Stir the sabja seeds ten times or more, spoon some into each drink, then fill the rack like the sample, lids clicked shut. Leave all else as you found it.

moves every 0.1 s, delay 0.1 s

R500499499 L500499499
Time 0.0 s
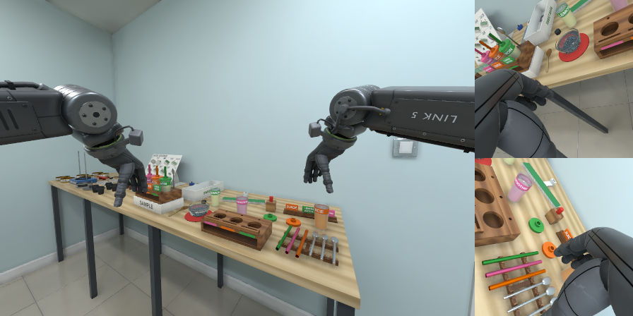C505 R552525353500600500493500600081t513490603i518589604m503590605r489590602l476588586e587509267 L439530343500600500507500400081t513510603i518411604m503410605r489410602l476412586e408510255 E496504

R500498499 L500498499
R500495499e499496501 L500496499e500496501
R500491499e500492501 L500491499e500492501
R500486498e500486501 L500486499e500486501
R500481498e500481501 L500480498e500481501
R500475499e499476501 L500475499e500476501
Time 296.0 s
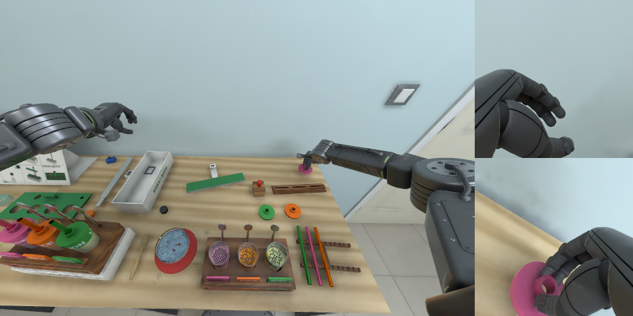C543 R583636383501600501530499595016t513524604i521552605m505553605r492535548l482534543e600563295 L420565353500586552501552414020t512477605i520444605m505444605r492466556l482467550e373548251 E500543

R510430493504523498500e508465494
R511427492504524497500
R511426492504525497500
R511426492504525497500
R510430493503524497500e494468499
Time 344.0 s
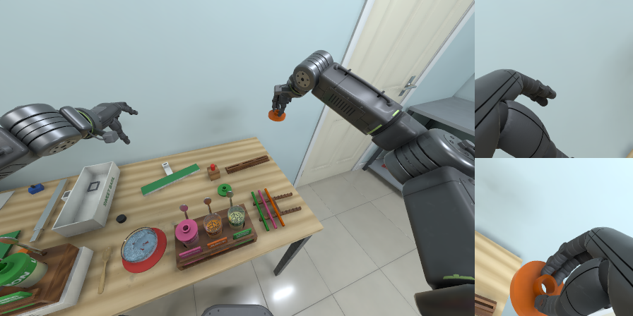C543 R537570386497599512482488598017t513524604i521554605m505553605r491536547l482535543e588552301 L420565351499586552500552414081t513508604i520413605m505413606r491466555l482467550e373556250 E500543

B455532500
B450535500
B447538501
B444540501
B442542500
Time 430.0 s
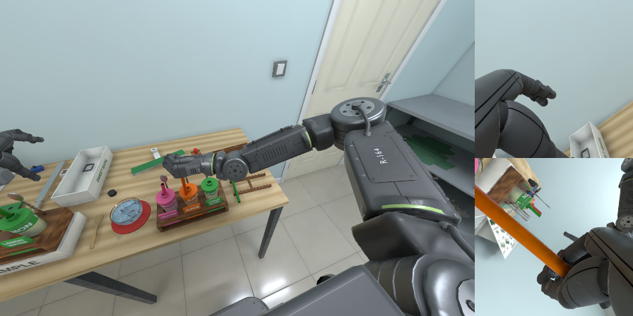C543 R450582336424500565435500424000t513540603i521545606m504539603r492534551l482534546e566548327 L383564317482585549530552420081t513508604i520413605m505413606r491466555l482467550e374557207 E480543

hold
hold
hold
hold
hold
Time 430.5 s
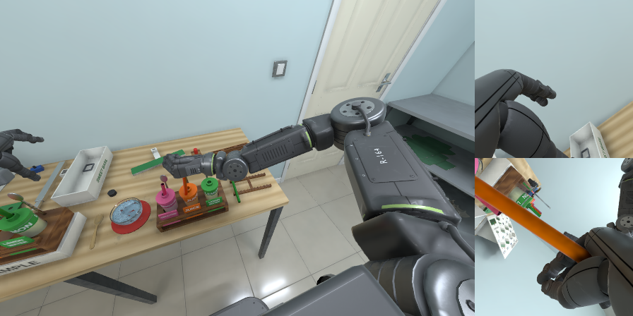C543 R450582336424500565435500424000t513540603i521545606m504539603r492534551l482534546e566548327 L383564317482585549530552420081t513508604i520413605m505413606r491466555l482467550e374557207 E480543

hold
hold
hold
hold
hold
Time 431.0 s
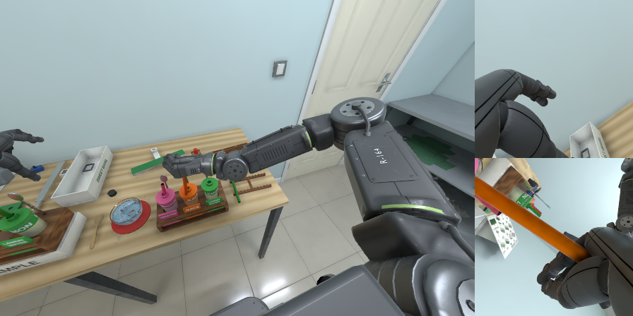C543 R450582336424500565435500424000t513540603i521545606m504539603r492534551l482534546e566548327 L383564317482585549530552420081t513508604i520413605m505413606r491466555l482467550e374557207 E480543

hold
hold
hold
hold
hold
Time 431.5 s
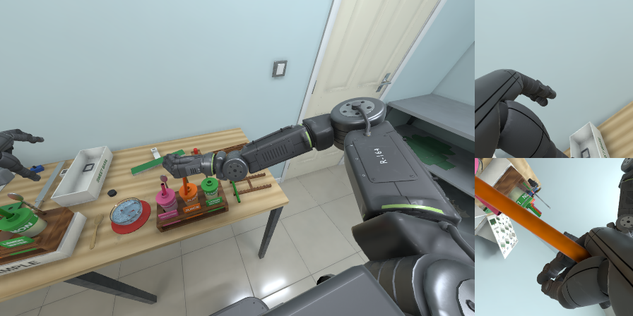C543 R450582336424500565435500424000t513540603i521545606m504539603r492534551l482534546e566548327 L383564317482585549530552420081t513508604i520413605m505413606r491466555l482467550e374557207 E480543

hold
Rm500502501
hold
hold
hold
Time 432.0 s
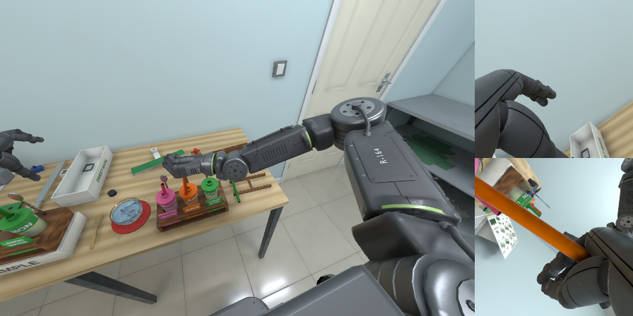C543 R450582336424500565435500424000t513540603i521545606m504539603r492534551l482534546e566548327 L383564317482585549530552420081t513508604i520413605m505413606r491466555l482467550e374557207 E480543

hold
hold
hold
hold
hold
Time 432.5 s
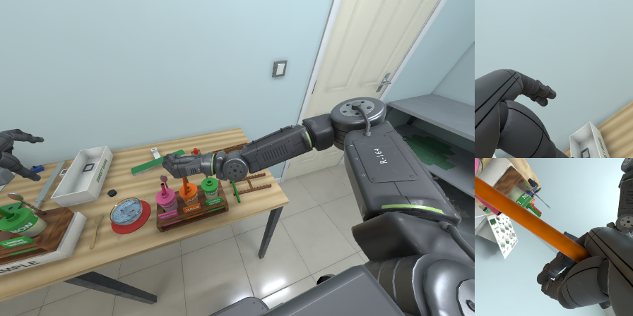C543 R450582336424500565435500424000t513540603i521545606m504539603r492534551l482534546e566548327 L383564317482585549530552420081t513508604i520413605m505413606r491466555l482467550e374557207 E480543

hold
hold
hold
hold
hold
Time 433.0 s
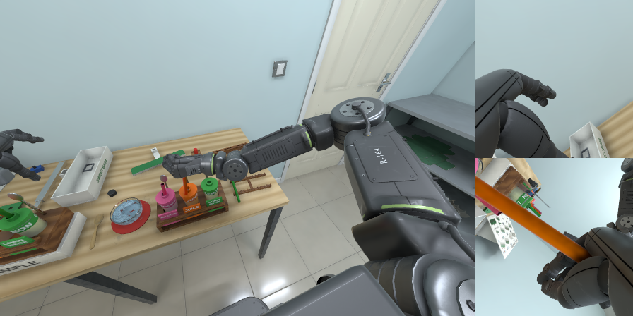C543 R450582336424500565435500424000t513540603i521545606m504539603r492534551l482534546e566548327 L383564317482585549530552420081t513508604i520413605m505413606r491466555l482467550e374557207 E480543

hold
hold
hold
hold
hold
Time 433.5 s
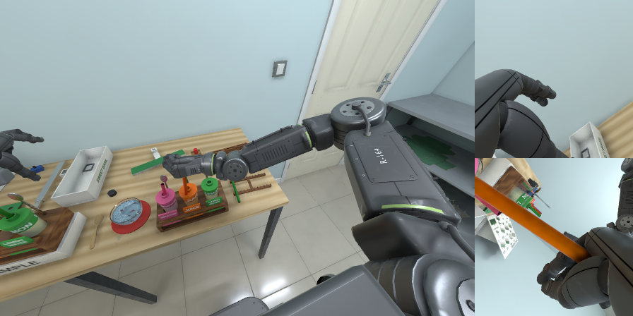C543 R450582336424500565435500424000t513540603i521545606m504539603r492534551l482534546e566548327 L383564317482585549530552420081t513508604i520413605m505413606r491466555l482467550e374557207 E480543

hold
hold
hold
hold
hold
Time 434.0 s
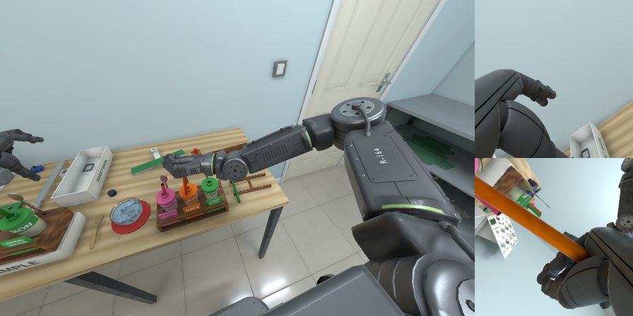C543 R450582336424500565435500424000t513540603i521545606m504539603r492534551l482534546e566548327 L383564317482585549530552420081t513508604i520413605m505413606r491466555l482467550e374557207 E480543

hold
hold
hold
hold
hold
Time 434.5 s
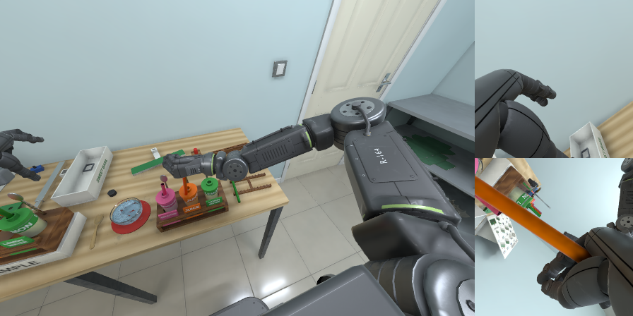C543 R450582336424500565435500424000t513540603i521545606m504539603r492534551l482534546e566548327 L383564317482585549530552420081t513508604i520413605m505413606r491466555l482467550e374557207 E480543

hold
hold
hold
hold
hold
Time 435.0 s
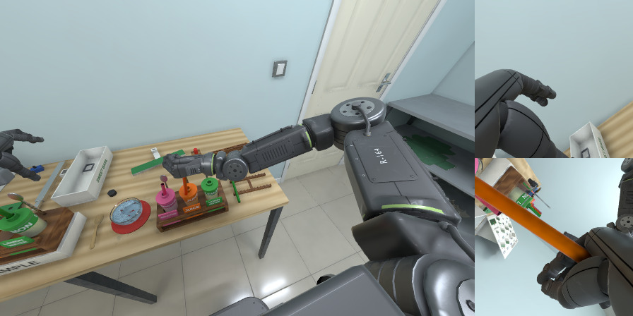C543 R450582336424500565435500424000t513540603i521545606m504539603r492534551l482534546e566548327 L383564317482585549530552420081t513508604i520413605m505413606r491466555l482467550e374557207 E480543

hold
hold
hold
hold
hold
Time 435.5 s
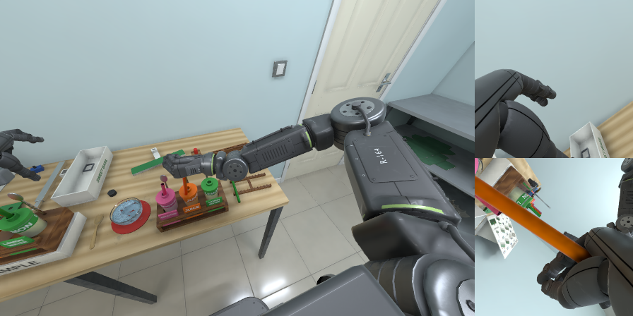C543 R450582336424500565435500424000t513540603i521545606m504539603r492534551l482534546e566548327 L383564317482585549530552420081t513508604i520413605m505413606r491466555l482467550e374557207 E480543

hold
hold
hold
hold
hold
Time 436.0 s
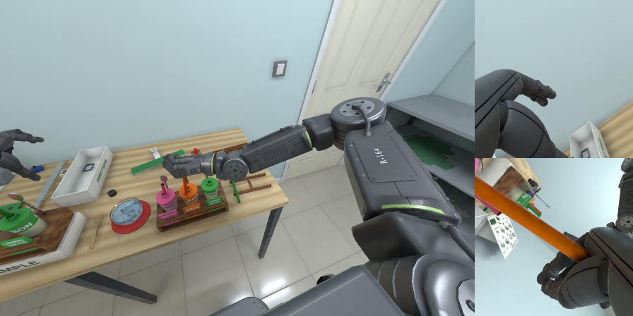C543 R450582336424500565435500424000t513540603i521545606m504539603r492534551l482534546e566548327 L383564317482585549530552420081t513508604i520413605m505413606r491466555l482467550e374557207 E480543

hold
hold
hold
hold
hold
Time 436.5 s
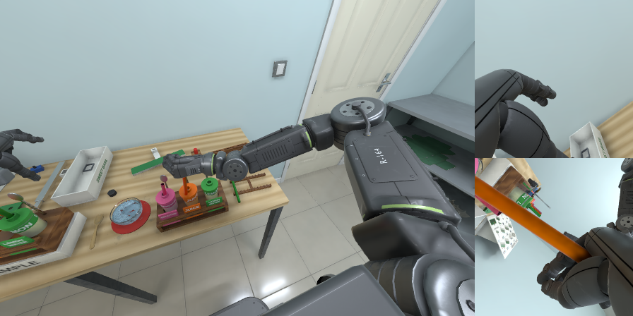C543 R450582336424500565435500424000t513540603i521545606m504539603r492534551l482534546e566548327 L383564317482585549530552420081t513508604i520413605m505413606r491466555l482467550e374557207 E480543

hold
hold
hold
hold
hold
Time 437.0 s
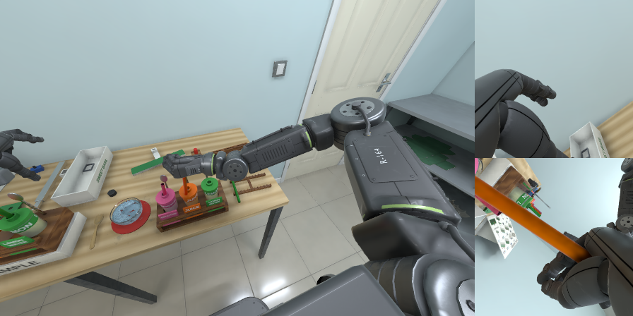C543 R450582336424500565435500424000t513540603i521545606m504539603r492534551l482534546e566548327 L383564317482585549530552420081t513508604i520413605m505413606r491466555l482467550e374557207 E480543

hold
hold
hold
hold
hold
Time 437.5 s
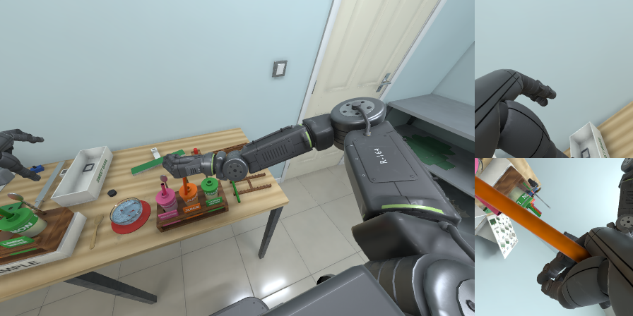C543 R450582336424500565435500424000t513540603i521545606m504539603r492534551l482534546e566548327 L383564317482585549530552420081t513508604i520413605m505413606r491466555l482467550e374557207 E480543

hold
hold
hold
hold
hold
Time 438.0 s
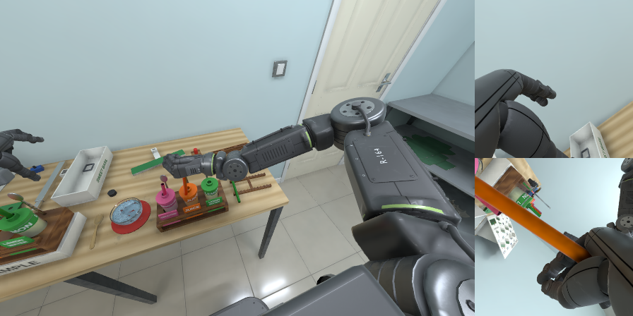C543 R450582336424500565435500424000t513540603i521545606m504539603r492534551l482534546e566548327 L383564317482585549530552420081t513508604i520413605m505413606r491466555l482467550e374557207 E480543

hold
hold
hold
hold
hold
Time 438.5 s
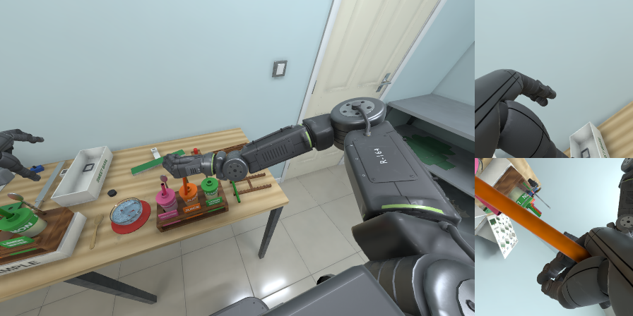C543 R450582336424500565435500424000t513540603i521545606m504539603r492534551l482534546e566548327 L383564317482585549530552420081t513508604i520413605m505413606r491466555l482467550e374557207 E480543

hold
hold
hold
hold
hold
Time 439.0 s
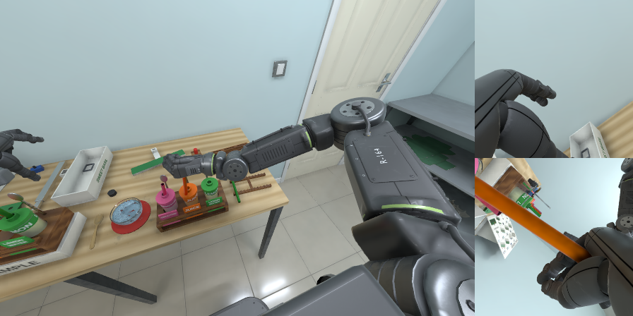C543 R450582336424500565435500424000t513540603i521545606m504539603r492534551l482534546e566548327 L383564317482585549530552420081t513508604i520413605m505413606r491466555l482467550e374557207 E480543

hold
hold
hold
hold
hold
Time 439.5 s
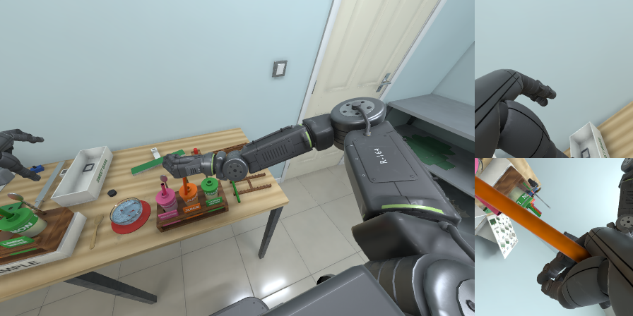C543 R450582336424500565435500424000t513540603i521545606m504539603r492534551l482534546e566548327 L383564317482585549530552420081t513508604i520413605m505413606r491466555l482467550e374557207 E480543

hold
Ri499497499
Rt500500499
hold
hold
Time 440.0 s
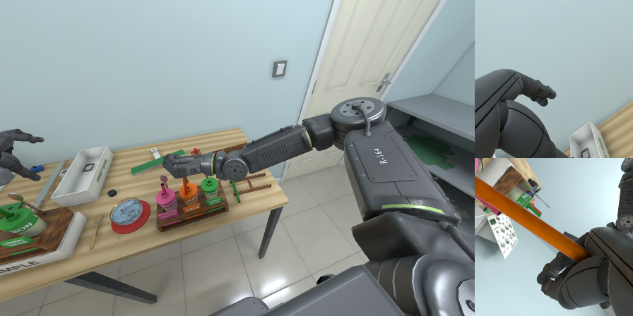C543 R450582336424500565435500424000t513540602i521544606m504539603r492534551l482534546e566548327 L383564317482585549530552420081t513508604i520413605m505413606r491466555l482467550e374557207 E480543

hold
hold
hold
hold
hold
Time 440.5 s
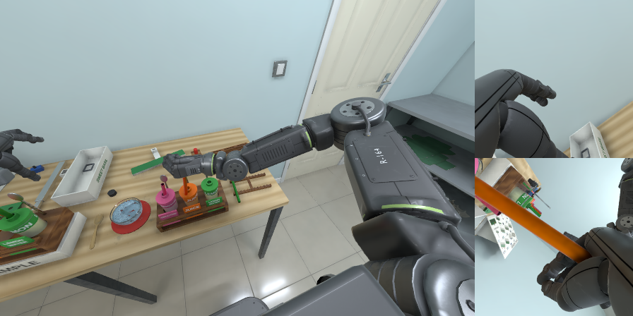C543 R450582336424500565435500424000t514539602i521544606m504539603r492534551l482534546e566548327 L383564317482585549530552420081t513508604i520413605m505413606r491466555l482467550e374557207 E480543

hold
hold
hold
hold
hold
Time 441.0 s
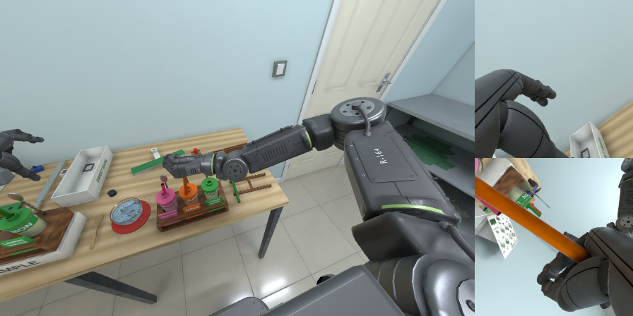C543 R450582336424500565435500424000t514539602i521544606m504539603r492534551l482534546e566548327 L383564317482585549530552420081t513508604i520413605m505413606r491466555l482467550e374557207 E480543

hold
hold
hold
hold
hold
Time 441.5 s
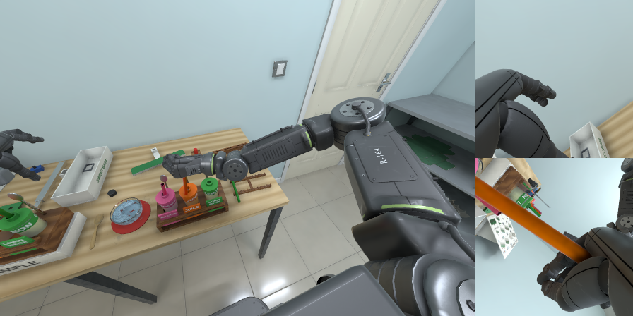C543 R450582336424500565435500424000t514539602i521544606m504539603r492534551l482534546e566548327 L383564317482585549530552420081t513508604i520413605m505413606r491466555l482467550e374557207 E480543

hold
hold
hold
hold
Rm501502501
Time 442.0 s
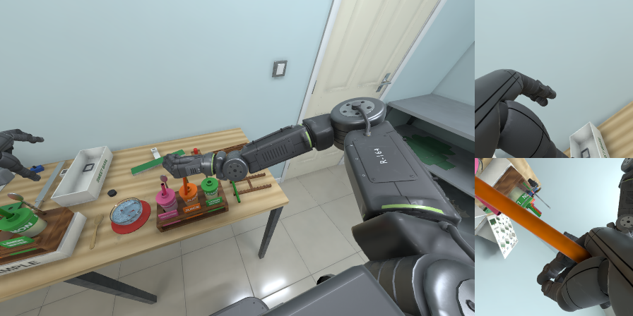C543 R450582336424500565435500424000t514539602i521544606m504539603r492534551l482534546e566548327 L383564317482585549530552420081t513508604i520413605m505413606r491466555l482467550e374557207 E480543

hold
hold
Rt499500500
hold
hold
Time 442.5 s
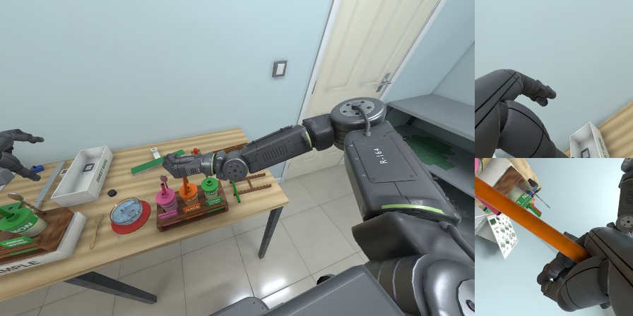C543 R450582336424500565435500424000t514539602i521544606m505539603r492534551l482534546e566548327 L383564317482585549530552420081t513508604i520413605m505413606r491466555l482467550e374557207 E480543

Rm500502501
hold
hold
hold
hold
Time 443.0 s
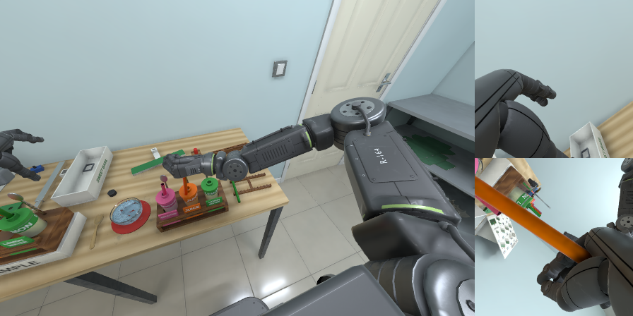C543 R450582336424500565435500424000t514539602i521544606m504539603r492534551l482534546e566548327 L383564317482585549530552420081t513508604i520413605m505413606r491466555l482467550e374557207 E480543

hold
Rm499502502
hold
hold
Rm500502501
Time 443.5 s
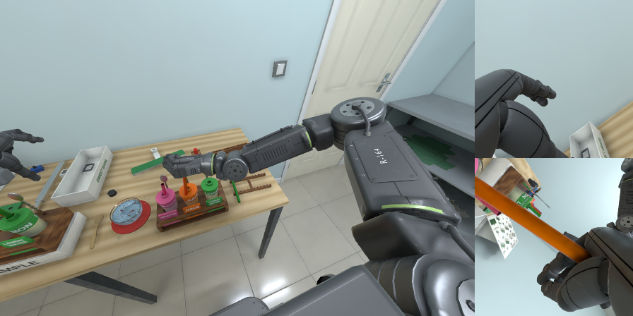C543 R450582336424500565435500424000t513539602i521544606m504539604r492534551l482534546e566548327 L383564317482585549530552420081t513508604i520413605m505413606r491466555l482467550e374557207 E480543

hold
hold
hold
hold
hold
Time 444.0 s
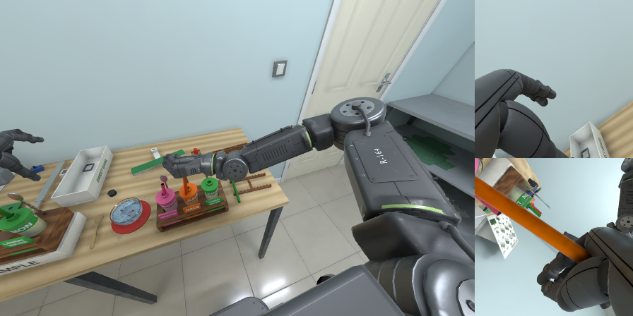C543 R450582336424500565435500424000t513539602i521544606m504539604r492534551l482534546e566548327 L383564317482585549530552420081t513508604i520413605m505413606r491466555l482467550e374557207 E480543

hold
hold
hold
hold
hold
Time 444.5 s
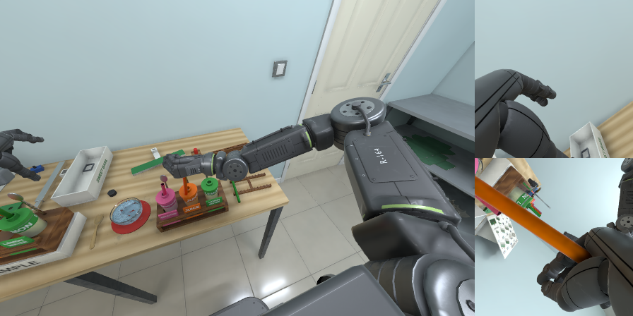C543 R450582336424500565435500424000t513539602i521544606m504539604r492534551l482534546e566548327 L383564317482585549530552420081t513508604i520413605m505413606r491466555l482467550e374557207 E480543

L502500499500500501500t500499500
L508502498502503506500t500493500i500505500m500505499
L514505498503506511500t500487500i500511500m500511499
L521508497505509516500t500488500i500511500m500512500
L524510496505510520500t500488500i500511500m500513501
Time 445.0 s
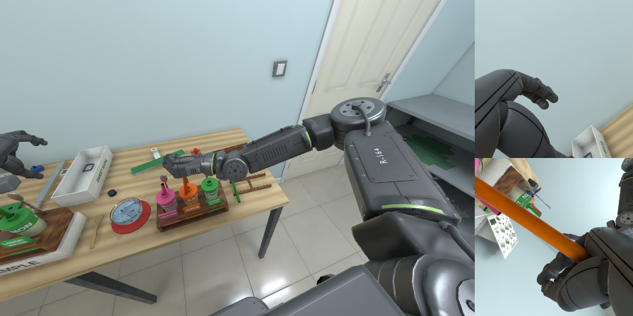C543 R450582336424500565435500424000t513539602i521544606m504539604r492534551l482534546e566548327 L385565317477583551523555420064t513498605i520422606m505421605r491466555l482467550e374557206 E480543

L526512496506511521500t500487500i500512500m500512500
L526512496506512522500t500487500i500511500m500512500
L527513496506512522500t500494500i500511500m500511500
L527513495506512522500t500497500i500501500m500502500
Rt500500499 L527513495506512522500t500501500i500502500m500502500
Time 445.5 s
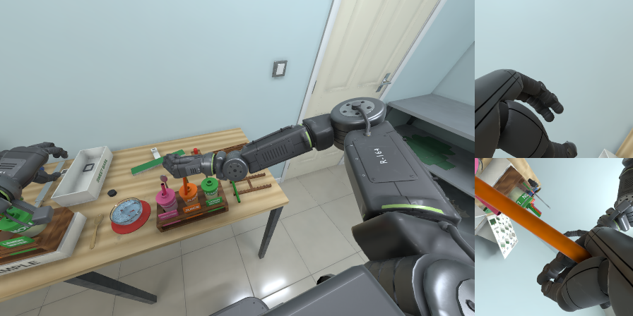C543 R450582336424500565435500424000t513539602i521544606m504539604r492534551l482534546e566548327 L394570316463570561494564423031t513483605i520439606m505439606r491466555l482467550e374558204 E480543

L526513495506512522500i500502500m500501500
Rt500501500 L526512496507512522500t500496499i500505499m500505499
Rt500501500 L525513496507511522500t500498500i500502500m500502500
L525513496506511522500t500497500i500502500m500501500
L525513496506511522500t500494499i499504499m500503499r500500499l500500499
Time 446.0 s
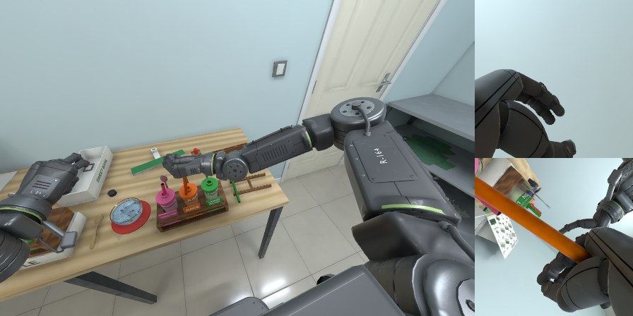C543 R450582336424500565435500424000t514539602i521544606m504539604r492534551l482534546e566548327 L404574315455551573462564433027t513481604i520441605m505441605r491466555l482467550e374560203 E480543

Rm500501500 L525513496506512522500t500499500i499500500m501500500r500501501l500500501
L525513496506512522500i500498500m500499500l500500501
L525513496506512522500r500500501
L525513496506512523500
L524513496506512523500
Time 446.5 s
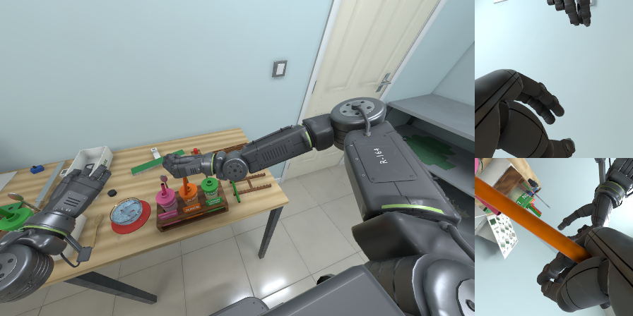C543 R450582336424500565435500424000t514539602i521544606m504539604r492534551l482534546e566548327 L413579314455531584434552446025t513479604i520441605m505441605r491466556l482467550e375564204 E480543

Rt500500499m501501501 L524513496506512522500
Rt500500499 L524513496506512522500
Rt499500500 L524513496506512522500
Rt500501500 L523513496506511522500
Rt500501500 L523513497506511522500
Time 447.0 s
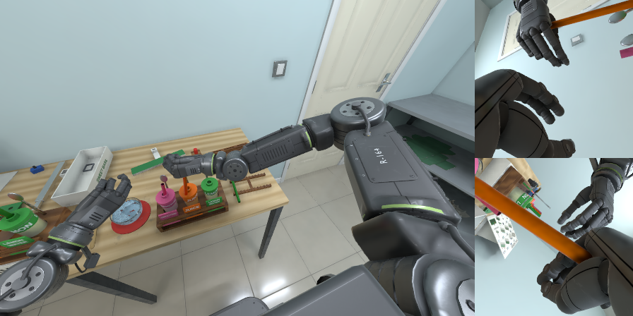C543 R450582336424500565435500424000t514538602i521544606m505539604r492534551l482534546e566548327 L423584313463510592413532462026t513479604i520441605m505441605r491466556l482467550e375567205 E480543

L524513497506512522500
L523512497506512522500
L523512496506512522500e501505509
L524513497506512522500
L528514498506511522500
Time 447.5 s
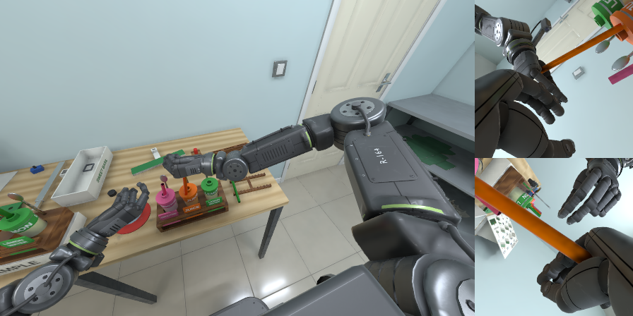C543 R450582336424500565435500424000t514538602i521544606m505539604r492534551l482534546e566548327 L432589312478493597403506478026t513479604i520441605m505441605r491466556l482467550e375571207 E480543

L534516501506511521500
L541517505505509517500
L546518508503506511500
L548517512501503506500
L547516514e512524548
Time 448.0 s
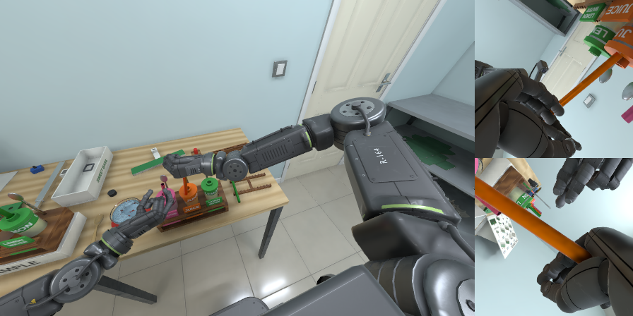C543 R450582336424500565435500424000t514538602i521544606m505539604r492534551l482534546e566548327 L447595314493483598402484490026t513479604i520441605m505441605r491466556l482467550e376577216 E480543

Ri500498500m499502501 L540511516
L530506517500501501500
L518502513
R501499498i499498499
Rm501501500
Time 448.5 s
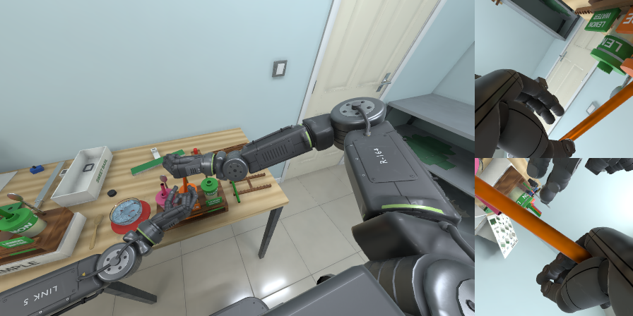C543 R450582336424500565435500424000t514539602i521544606m504539604r492534551l482534546e566548327 L460599320494482598402482491026t513479604i520441605m505441605r491466556l482467550e381585233 E480543

hold
hold
hold
hold
hold
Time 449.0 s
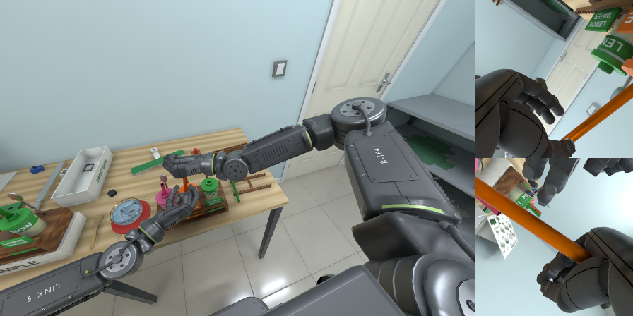C543 R450582336424500565435500424000t514539602i521544606m505539604r492534551l482534546e566548327 L460599321494483598402482491026t513479604i520441605m505441605r491466556l482467550e381585233 E480543

L500499499
hold
hold
hold
hold
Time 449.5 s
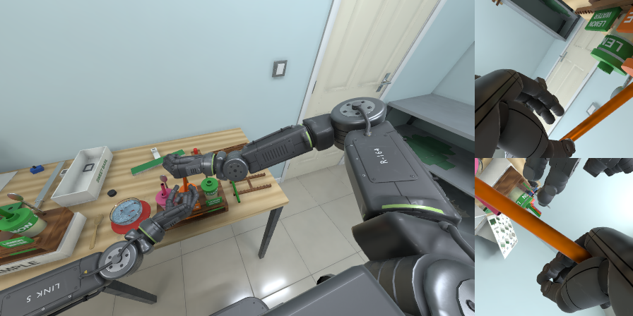C543 R450582336424500565435500424000t514539602i521544606m505539604r492534551l482534546e566548327 L460599321494483598402482491026t513479604i520441605m505441605r491466556l482467550e381585233 E480543

hold
L500500499
hold
hold
hold
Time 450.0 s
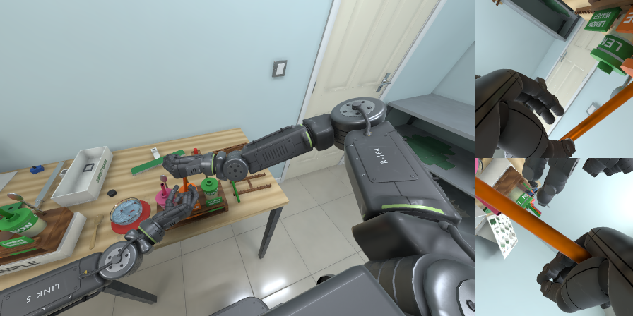C543 R450582336424500565435500424000t514539602i521544606m505539604r492534551l482534546e566548327 L460599321494483598402482491026t513479604i520441605m505441605r491466556l482467550e381585233 E480543

hold
L500498505
L500497510
L499496514
L499497514
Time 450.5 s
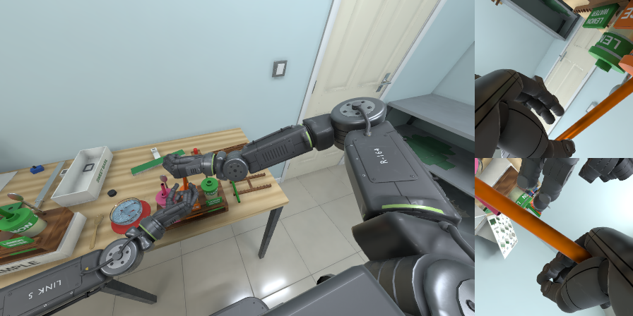C543 R450582336424500565435500424000t514539602i521544606m505539604r492534551l482534546e566548327 L460598323494483598402482491026t513479604i520441605m505441605r491466556l482467550e381585234 E480543

L499498512
L500498508
hold
hold
L501499500
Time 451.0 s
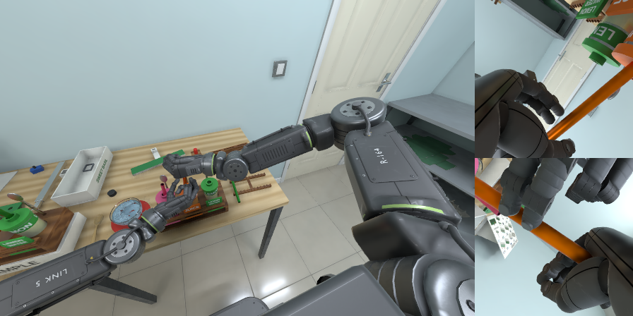C543 R450582336424500565435500424000t514539602i521544606m505539604r492534551l482534546e566548327 L459598327494483598402482491026t513479604i520441605m505441605r491466556l482467550e382584236 E480543

hold
hold
hold
hold
hold
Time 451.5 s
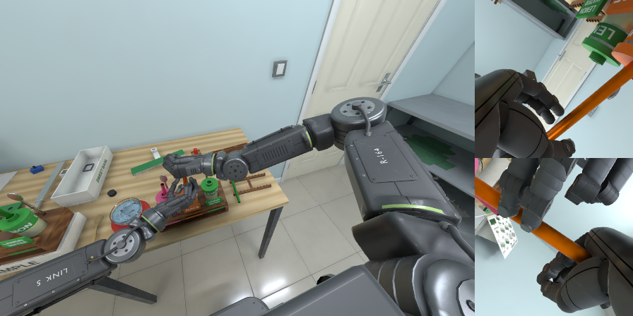C543 R450582336424500565435500424000t514539602i521544606m505539604r492534551l482534546e566548327 L459598327494483598402482491026t513479604i520441605m505441605r491466556l482467550e382584237 E480543

hold
hold
hold
hold
Lt500496500i500503500m500503500
